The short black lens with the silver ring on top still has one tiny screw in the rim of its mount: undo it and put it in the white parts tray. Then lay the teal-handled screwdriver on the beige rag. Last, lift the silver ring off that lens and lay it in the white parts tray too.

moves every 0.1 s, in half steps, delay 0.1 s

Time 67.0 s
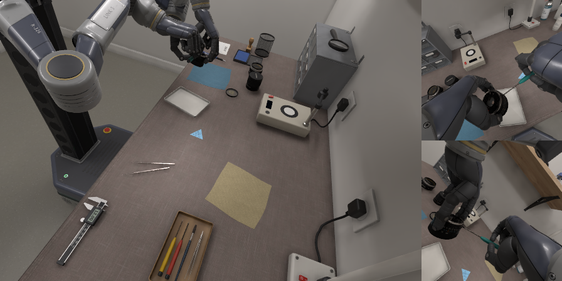C548 R505591411542588479591458502000t518536607i519554608m507546563r490543556l478542551e446573345 L508599436467591474408476531055t515486625i524416625m506416625r490457555l478458551e483595518

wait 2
Re500494500
R498498501
R499498503
R497500503
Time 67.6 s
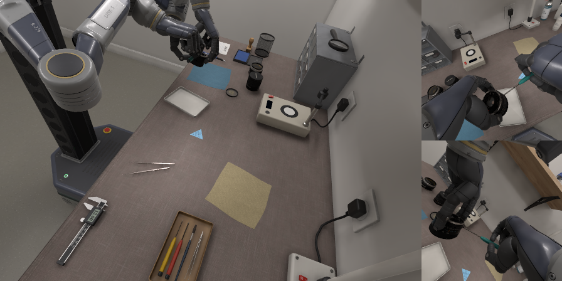C548 R505591411542588479591458502000t518536607i519554608m507546563r490543556l478542551e446572345 L508599436467591474408476531055t515486625i524416625m506416625r490457555l478458551e482594518

hold
hold
hold
hold
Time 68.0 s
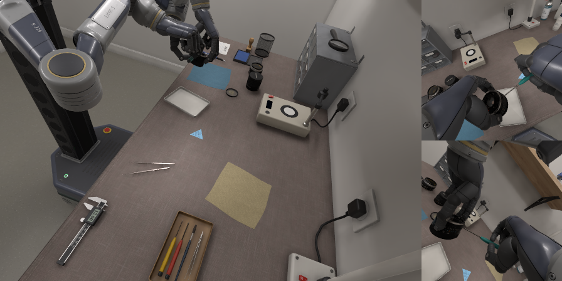C548 R505591411542588479591458502000t517536607i519554608m507546563r490543556l478542551e446572345 L508599437467591474408476531055t515486625i524416625m506415625r490457555l478458551e482594518

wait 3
R497498499
R497498497
R498496494
R497496493
R496496495
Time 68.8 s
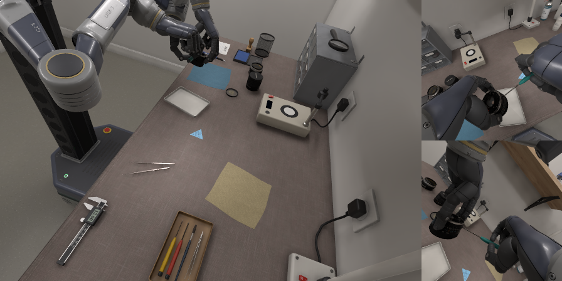C548 R505591411542588479591458502000t517536607i519554608m507546563r490543556l478542551e445572344 L508599436467591474408476531055t515486625i524416626m506415625r490457555l478458551e482594518

R497498497
hold
hold
R497500503
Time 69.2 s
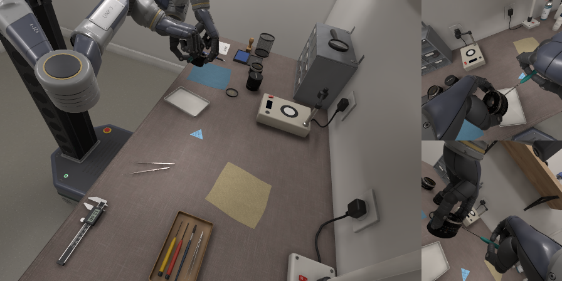C548 R504591410542588479591458502000t517536607i519554608m507546563r490543556l478542551e445572344 L508599436467591474408476531055t515486625i524416625m506415625r490457555l478458551e482594518

hold
hold
hold
R498498501
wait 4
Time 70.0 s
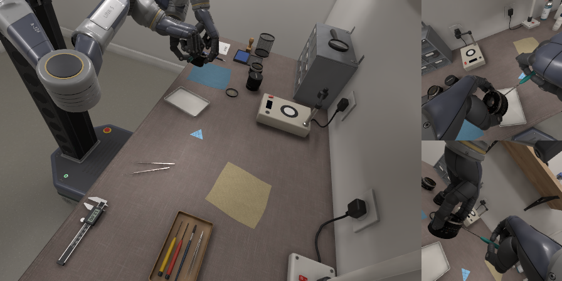C548 R505591411542588479591458502000t517536607i519554608m507546563r490543556l478542551e446572345 L508599436467591474408476531055t515486625i524416626m506415625r490457555l478458551e482594518

R497498499502502499500
R497498499502504499500
R497498499501506497500
R499498498
R498500501499504498500
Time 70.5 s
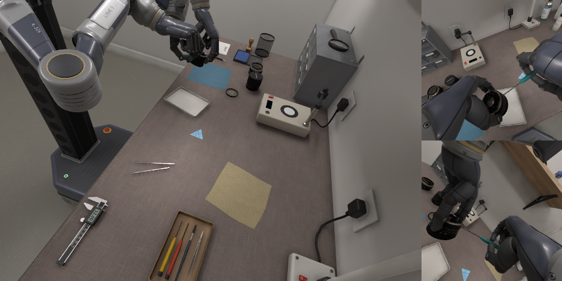C548 R505590410542588478590457499000t517536607i519554608m507546563r490543556l478542551e446572345 L508599436467591474408476531055t515486625i524416626m506415625r490457555l478458551e482594518

hold
R497500503502502499500
hold
R498500501500500500500
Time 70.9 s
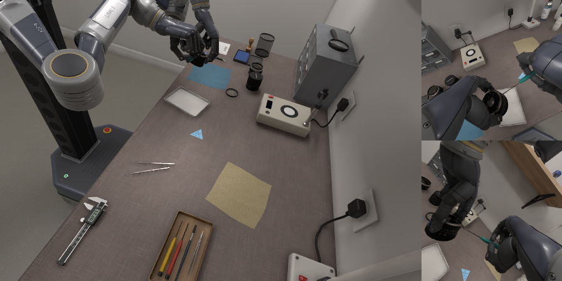C548 R505591411542588478590456497000t517536607i519554608m507546563r490543556l478542551e447573346 L508599436467591474408476531055t515486625i524416626m506415625r490457555l478458551e482594518

R498500501
hold
R498498501
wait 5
R498498501
hold
hold
R498500501
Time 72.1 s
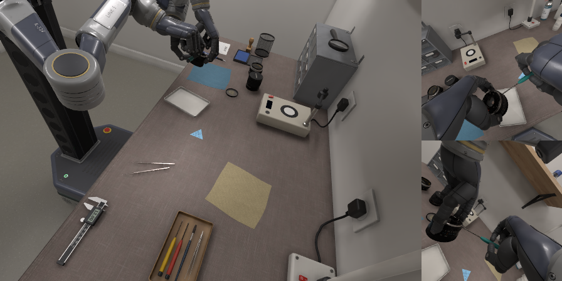C548 R505591411542588478590456498000t517536607i519554608m507546563r490543556l478542551e447573347 L508599436467591474408476531055t515486625i524416625m506415625r490457555l478458551e482594518

hold
R496500501
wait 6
R498498501
hold
hold
hold
hold
hold
R498500501
hold
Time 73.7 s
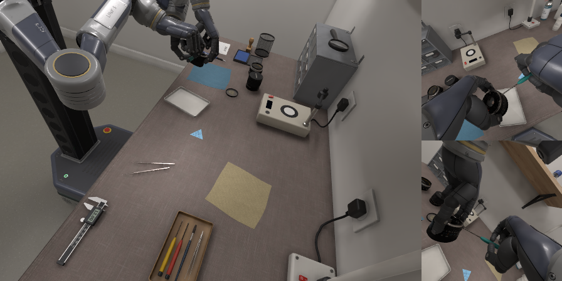C548 R505591412542588478590456498000t517536607i519554608m507546563r490543556l478542551e447573347 L508599436467591474408476531055t515486625i524416625m506415625r490457555l478458551e482594518

hold
hold
hold
R496500500496494484500e490496485
R494500500492490469500
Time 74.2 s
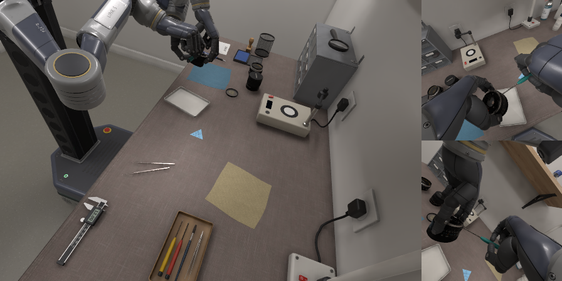C548 R505591412544587478589455498000t517536607i519554608m507546563r490543556l478542551e447572346 L508599437467591474408476531055t515486625i524416625m506415625r490457555l478458551e482595518

R494500500492488464500
R494500500492486464500 Lt505459487i497523496m501522494
R494500500492486464500
R494502500492488464500e478504477
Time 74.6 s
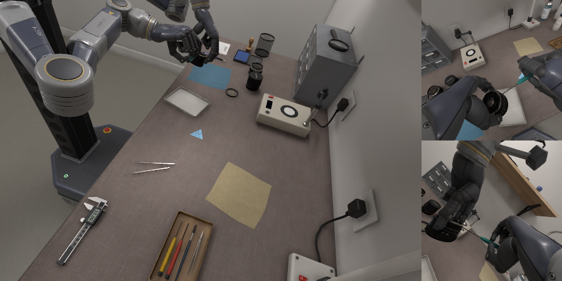C548 R505591412567571478574433510000t517536607i519554608m507546563r490543556l478542551e442575341 L508599436467591474408476531055t515486625i523416625m506416625r490457555l478458551e483594518

R496502501492488464500
R496500501490486465500
R496500500490486465500
R496502500494488468500
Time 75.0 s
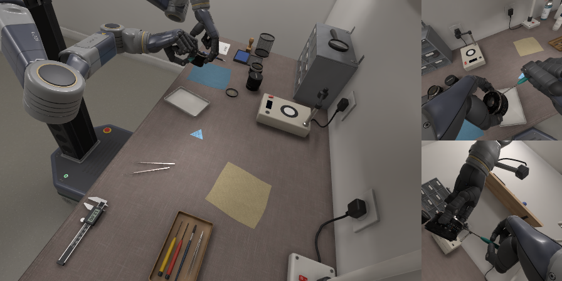C548 R505590412585549482552417521000t517536607i519554608m507546563r490543556l478542551e437576337 L508599437467591474408476531055t516486625i523416625m506416625r490457555l478458551e482594518

R496500500496492480500e494498496
hold
hold
hold
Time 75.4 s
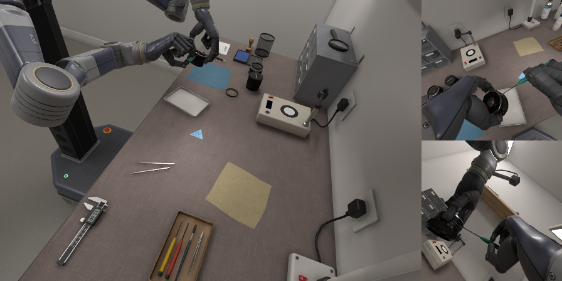C548 R505590412591538485540412525000t517536607i519554608m507546563r490543556l478542551e436575337 L508599436467591474408476531055t516486625i523416625m506416625r490457555l478458551e482594518

R498500501496496484500
R496502501492490469500
R496504500492488464500e500502500
R497502499492486464500
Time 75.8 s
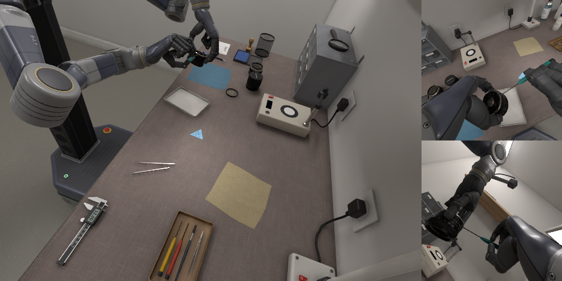C548 R505590412597523489526408530000t517536607i519554608m507546563r490543556l478542551e436576337 L508599437467591474408476531055t516486625i523416625m506416625r490457555l478458551e482594518

R498502501490486465500
R498502501490488465500
R496502501493488466500
R496502501493486466500e499522507
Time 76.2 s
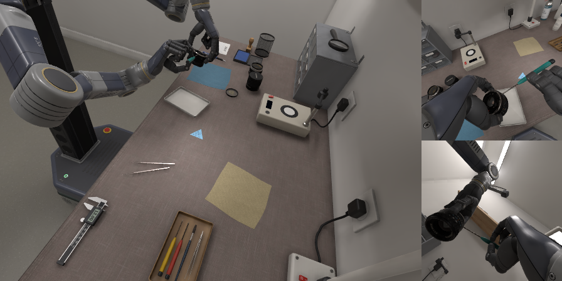C548 R505590412600496498497407537000t517536607i519554608m507546563r490543556l478542551e437577338 L508599437467591474408476531055t516486625i523416625m506416625r490457555l478458551e482594518

R498502501490486465500e491530506 Lt503459487
R497502499491488467500e490534506
R497502499496494480500 L497498499
R498500501500498494500
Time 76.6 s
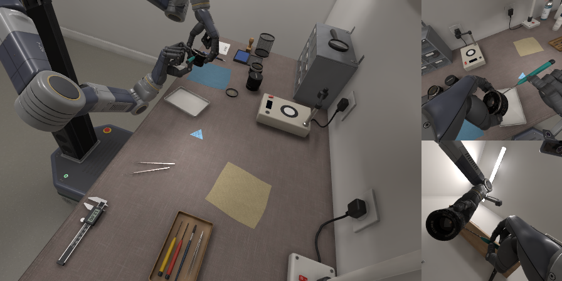C548 R505589412596473508472413540000t517536607i519554608m507546563r490543556l478542551e435583339 L508599436467591474408476531055t515486625i523416625m506416625r490457555l478458551e482594518

hold
R498498501
hold
Rt502509495
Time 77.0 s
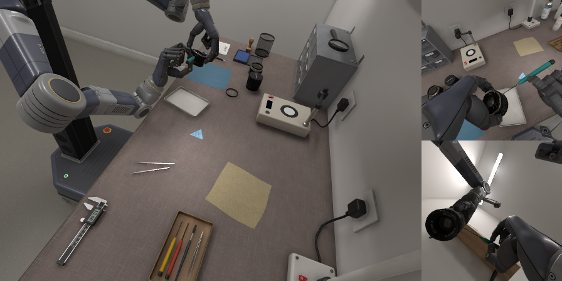C548 R505589413595472509471413540000t517536607i519554608m507546563r490543556l478542551e436583339 L508599436467591474408476531055t515486625i523417625m506416625r490457555l478458551e482594518

hold
hold
R497498499
R497496497
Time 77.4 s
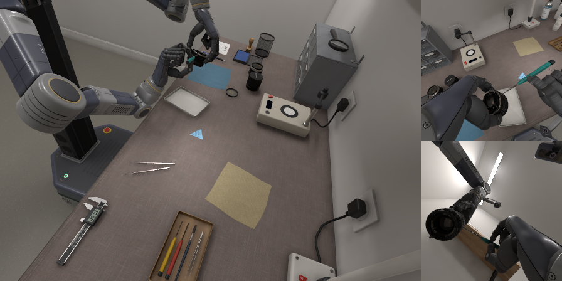C548 R505589412596472509471413540000t517536607i519554608m507546563r490543556l478542551e436583339 L508599436467591474408476531055t515486625i523417625m506416625r490457555l478458551e482594518

hold
R499498496
R498498494
hold
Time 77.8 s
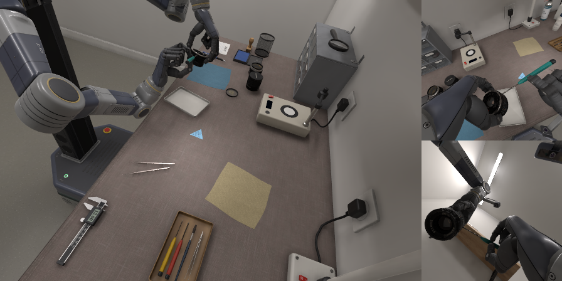C548 R505589412596472509471413540000t517536607i519554608m507546563r490543556l478542551e435582338 L508599436467591474408476531055t515486625i523417625m506416625r490457555l478458551e482594518

hold
Li499522496m500522494
hold
hold
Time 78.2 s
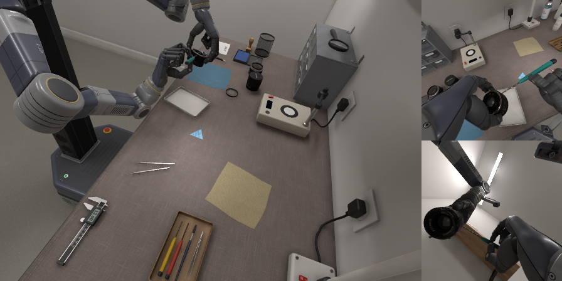C548 R505589411596472508471413540000t517536607i519554608m507546563r490543556l478542551e435582338 L508599436467591474408476531055t515486625i524417625m507416625r490457555l478458551e482594518

R498496501504508520500
R497492499511518543500
R497490499516524562500
R499490498518528577500e461522483
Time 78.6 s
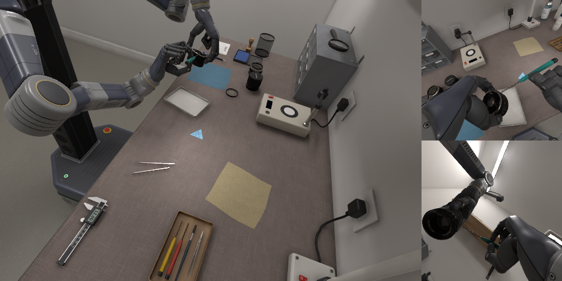C548 R505589411600500496502406535000t517536607i519554608m507546563r490543556l478542551e430583335 L508599436467591474408476531055t515486625i525417625m507416625r490457555l478458551e482594518

R498492501519528579500e459562506
R499492503519526574500e473594539
R503492501517526571500e510588567
R503496501515524569500e556540575
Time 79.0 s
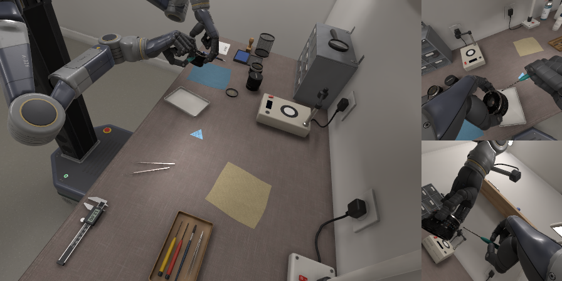C548 R505589410581556480559421516000t517536607i519554608m507546563r490543556l478542551e426599342 L508599436467591474408476531055t515486625i525417625m507416625r490457555l478458551e482594518

R503500503514522568500
R503500501513520559500
R499498503512516545500
R497498503505510524500
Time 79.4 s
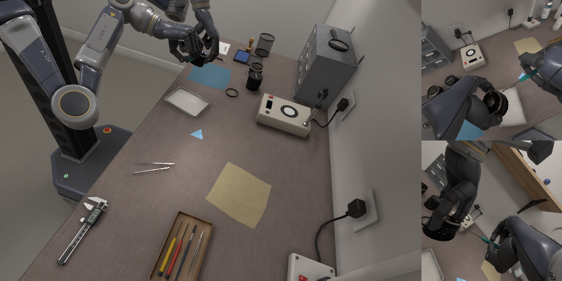C548 R505590410546586478588453499000t517536607i519554608m507546563r490543556l478542551e441596355 L508600436467591474408476531055t515486625i525417625m507416625r490457555l478458551e482594518

R496498501501504508500
R498498501
hold
R499500503
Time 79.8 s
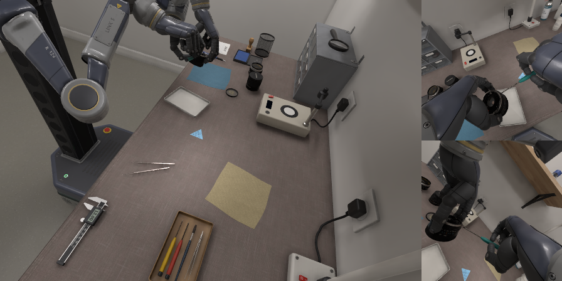C548 R505590411542588478590456497000t517536607i519554608m507546563r490543556l478542551e443595356 L508599436467591474408476531055t515486625i525417625m507416625r490457555l478458551e482594518

hold
Lt505458487i497522497m499522495
hold
hold
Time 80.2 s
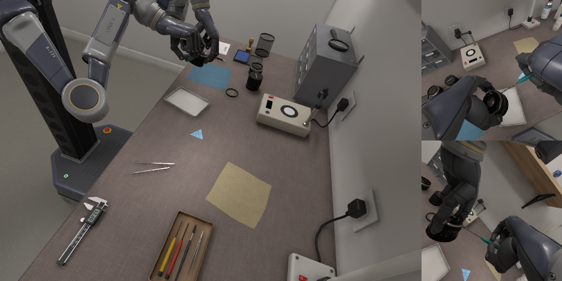C548 R505591411542588478590456497000t517536607i519554608m507546563r490543556l478542551e443595357 L508599436467591474408476531055t516486625i524417625m506416625r490457555l478458551e482594518

hold
hold
R497500499502498499500
R495500498503494501500
R495498498503494501500e492498486
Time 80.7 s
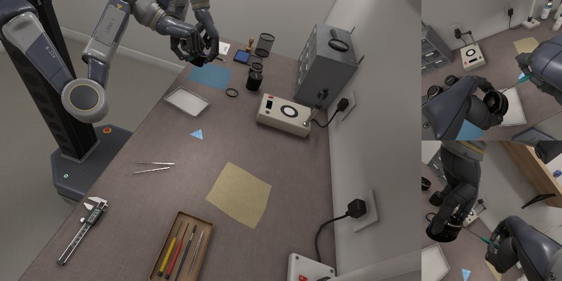C548 R505591411542588479590456498000t517536607i519554608m507546563r490543556l478542551e442596356 L508599437467591474408476531055t517486625i524417625m506416625r490457555l478458551e482594518

R497498499503494501500
hold
hold
R499498503 Lt502458487
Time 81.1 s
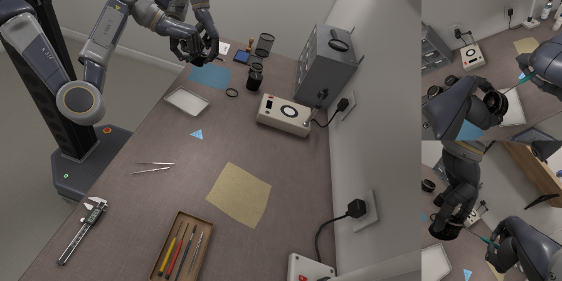C548 R505591411542589481590457501000t517536607i519554608m507546563r490543556l478542551e442596354 L508599436467591474408476531055t517486625i524417625m506416625r490457555l478458551e482594518

R499500503
hold
hold
hold
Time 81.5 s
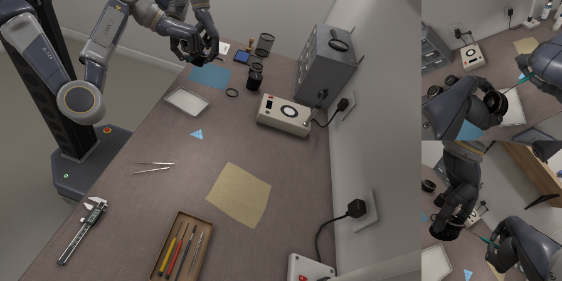C548 R505591411542589481590457501000t517536607i519554608m507546563r490543556l478542551e442596355 L508599436467591474408476531055t516486625i524417625m506416625r490457555l478458551e482594518

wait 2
R498498501
R498496501
hold
R496498501
hold
R498500501
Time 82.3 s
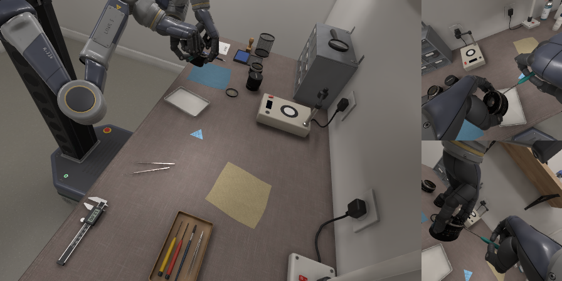C548 R505591412542589481590457501000t517536607i519554608m507546563r490543556l478542551e442595355 L508599436467591474408476531055t516486625i524417625m506416625r490457555l478458551e482594518

R499500503
hold
hold
hold
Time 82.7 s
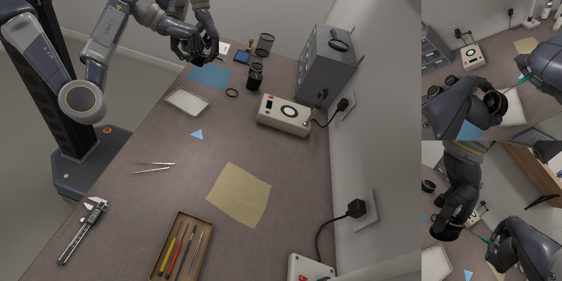C548 R505591412542589481590457501000t517536607i519554608m507546563r490543556l478542551e442595355 L508599437467591474408476531055t515486625i524417625m505416625r490457555l478458551e482594518

hold
hold
hold
R496498500
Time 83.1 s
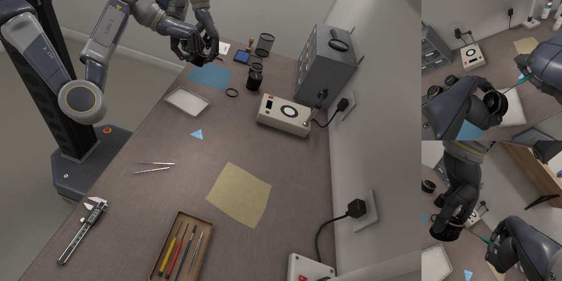C548 R505591412542589481590457501000t517536607i519554607m507546563r490543556l478542551e442595355 L508599437467591474408476531055t515486625i524417625m505416625r490457555l478458551e482594518

hold
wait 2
R498498501
hold
hold
